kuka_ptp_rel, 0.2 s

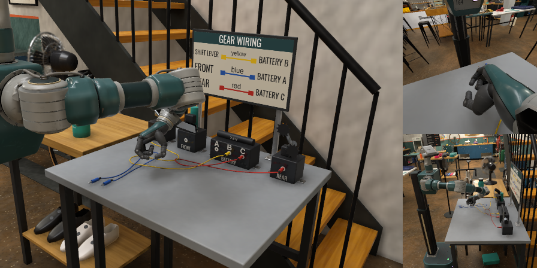R joints 92 20 -117 70 -44 105 96, 436 -107 74, -39 -51 -77, -79 61 0, 6, tips 17 31 107, 18 62 108, 6 44 74, -10 40 66, -22 39 59. Torso joints 740. Base. Camera -341 -846 545, 77 55 -33, 59 -81 4

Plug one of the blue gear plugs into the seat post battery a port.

PTP_REL {A1 -0.81, A2 3.27, A3 1.39, A4 6.71, A5 4.60, A6 -11.58, A7 12.17}
GRIP(6.5)
